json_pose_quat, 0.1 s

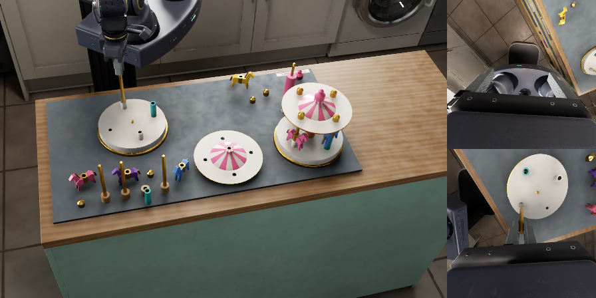R 193 -441 200, 0 0 -100, 35 -94 0, 9. L 304 55 423, 0 0 -100, 0 -100 0, 110. Base. Camera 919 -1418 1276, -24 60 -76, 90 42 6
{"right": {"position": [0.193, -0.441, 0.200], "rotation": [0.001, 0.984, 0.176, 0.000], "gripper": 0.009}, "left": {"position": [0.304, 0.055, 0.423], "rotation": [0.000, -1.000, 0.000, 0.001], "gripper": 0.110}, "base": [0.000, 0.000, 0.000]}

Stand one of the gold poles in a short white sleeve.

{"right": {"position": [0.193, -0.441, 0.195], "gripper": 0.000}}
